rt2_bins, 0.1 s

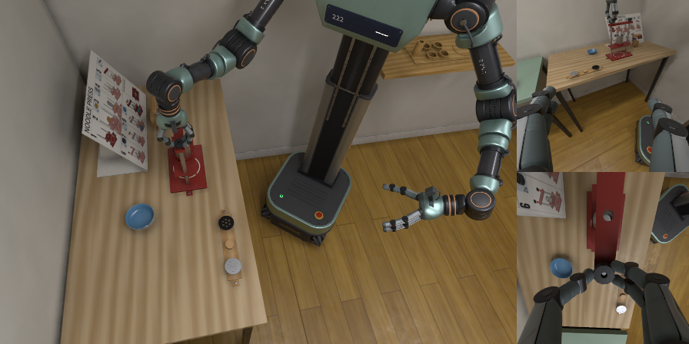R 587 -366 273, 0 0 -100, -73 68 0, 23, tips 0 -20 145, 12 19 146, -12 20 147. L 445 301 255, 29 -86 -41, -96 -27 -11, 126, tips 0 75 145, 12 -74 147, -12 -74 147. Base. Camera 1066 151 1152, -49 -23 -84, -49 87 5

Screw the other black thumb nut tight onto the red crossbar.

0 127 128 128 128 128 86 245 128 133 125 128 124 126 128 124 126 128 128 128 128 128 128 0 128 128 128 128 128 128 128 128 128 128 128 128
